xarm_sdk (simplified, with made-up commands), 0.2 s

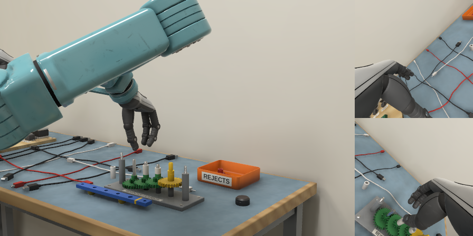R 535 -109 123, 7 1 -100, 100 1 7, 25, tips 15 27 124, 24 67 125, 6 67 125. L 459 292 206, 0 0 -100, -100 0 0, 96, tips 15 12 123, 21 -106 124, 4 -106 125. Base. Camera -269 -860 375, 77 61 -17, 62 -78 -1
right.set_servo_cartesian([534.6, -109.4, 123.3, 176.1, -0.5, 90.5])
right.set_gripper_position(218)
right.move_thumb(14.7, 27.0, 124.2)
right.move_index(23.8, 66.6, 124.9)
right.move_middle(6.4, 66.5, 124.9)
left.set_servo_cartesian([458.9, 291.5, 206.3, 180.0, 0.1, -89.9])
left.set_gripper_position(850)
left.move_thumb(15.2, 12.0, 123.1)
left.move_index(21.2, -105.7, 124.2)
left.move_middle(4.1, -106.2, 125.3)
base.move(0.0, 0.0, 0.0)

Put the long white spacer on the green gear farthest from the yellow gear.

right.set_servo_cartesian([549.0, -58.4, 120.3, 176.1, -0.4, 90.5])
right.move_thumb(15.0, 27.9, 123.8)
right.move_index(23.8, 66.7, 124.9)
right.move_middle(6.7, 67.0, 124.8)
left.set_servo_cartesian([459.6, 292.2, 205.8, 180.0, 0.0, -89.9])
base.move(0.1, 0.0, 0.0)
